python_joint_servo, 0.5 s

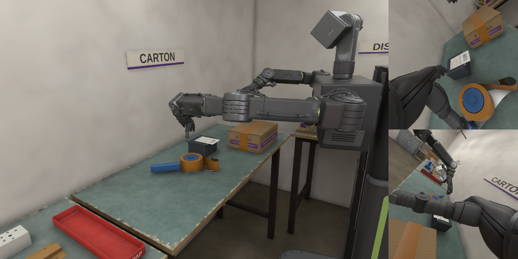R joints 74 96 -67 118 127 -47 -39, 441 -312 249, 22 26 -94, 61 72 34, 58, tips 96 -9 46, 18 61 105, 3 61 105, -10 61 102, -28 68 92. L joints 96 18 -103 53 131 -60 -56, 635 43 158, 0 0 -100, -17 99 0, 81, tips 13 31 88, 18 -110 90, 3 -111 91, -11 -111 88, -26 -105 70. Torso joints 679. Base. Camera 232 1028 531, 34 -89 -30, -94 -35 -4
right.servo_j([1.294, 1.672, -1.163, 2.052, 2.213, -0.815, -0.678])
right.gripper.move(0.058)
right.move_thumb(0.096, -0.009, 0.046)
right.move_index(0.018, 0.061, 0.105)
right.move_middle(0.003, 0.061, 0.105)
right.move_ring(-0.010, 0.061, 0.102)
right.move_little(-0.028, 0.068, 0.092)
left.servo_j([1.671, 0.318, -1.804, 0.931, 2.292, -1.045, -0.978])
left.gripper.move(0.081)
left.move_thumb(0.013, 0.031, 0.088)
left.move_index(0.018, -0.110, 0.090)
left.move_middle(0.003, -0.111, 0.091)
left.move_ring(-0.011, -0.111, 0.088)
left.move_little(-0.026, -0.105, 0.070)
torso.move(0.679)
base.move(0.000, 0.000, 0.000)

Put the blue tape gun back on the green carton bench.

right.servo_j([1.294, 1.674, -1.163, 2.053, 2.215, -0.815, -0.680])
right.move_thumb(0.097, -0.009, 0.046)
left.servo_j([1.561, 0.328, -1.804, 0.971, 2.237, -0.942, -0.996])
left.move_thumb(0.013, 0.032, 0.088)
